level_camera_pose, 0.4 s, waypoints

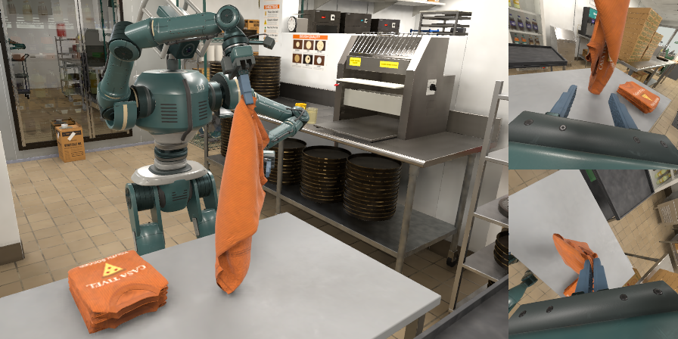R -12 162 1020, 23 91 -35, 23 -40 -89, 4. L 17 433 1253, -7 18 -98, -100 0 7, 59. Base. Camera 675, 1 32 95, 100 -2 0
R497541505523591465523460411004 L504608563493518402400500507059 B500500500

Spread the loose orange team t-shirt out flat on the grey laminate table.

R497540505523590464511461409001 L503608563494518402400501506059
